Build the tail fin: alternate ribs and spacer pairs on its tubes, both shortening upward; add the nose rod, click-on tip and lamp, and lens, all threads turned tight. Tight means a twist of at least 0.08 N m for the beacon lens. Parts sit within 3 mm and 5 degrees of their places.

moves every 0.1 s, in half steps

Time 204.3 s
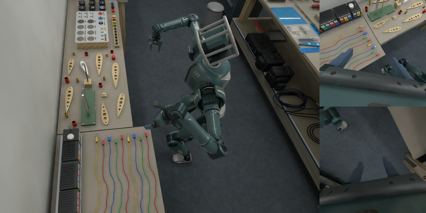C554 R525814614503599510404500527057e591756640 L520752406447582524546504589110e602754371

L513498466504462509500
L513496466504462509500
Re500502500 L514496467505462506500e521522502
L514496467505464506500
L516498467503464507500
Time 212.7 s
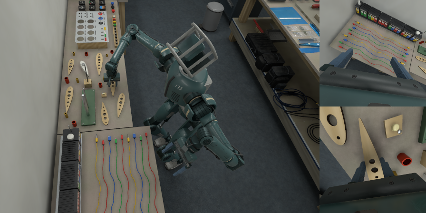C554 R450833528499599510401500485043e482752584 L541751349439574470457501590110e627765363

hold
hold
R500496500 L500496500
R500486500e500490500 L500488500e500488500
R500474500e500476500 L500474500e500474500
R500462500e500464500 L500462500e500462500
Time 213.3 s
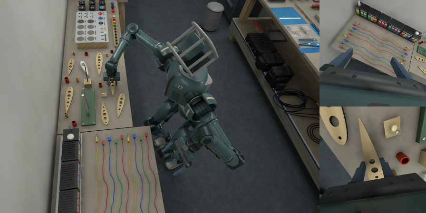C554 R450830527499600510401500485043e482750584 L541748349439574470457501590110e627762363

R500452500e501458502 L500452500e497454499
R500444500e501454502 L500446500e497450497
R501448502e501452502 L500450500e499450498
R500454500e500454500 L500456500e500456500
R500458500e499456498 L500458500e500458500
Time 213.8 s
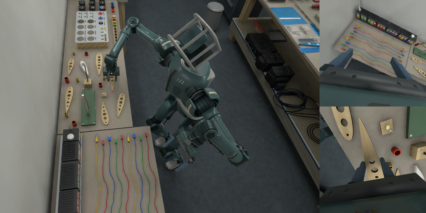C554 R450817527499600510401500485043e482738585 L541735349439574470457501590110e626749362

R500462500e499460498 L500462500e503462501
R500464500e499464498 L500464500e503464501
R500464500e500464500 L500464500e500464500
R500464500e500464500 L500464500e500464500
R500466500e500464500 L500464500e500466500
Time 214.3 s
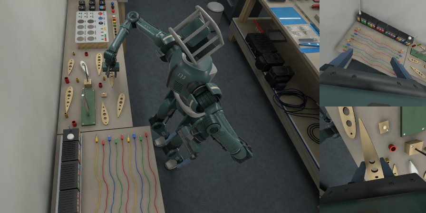C554 R450807527499600510401500485043e482728585 L541725349439574470457501590110e626739362

R500464500e500462500 L500462500e500464500
R500460500e500460500 L500460500e500462500
R500460500e500460500 L500462500e503460501
R500466500e499462498 L500466500e503464503
R500478500e497466497 L501478502e503474503
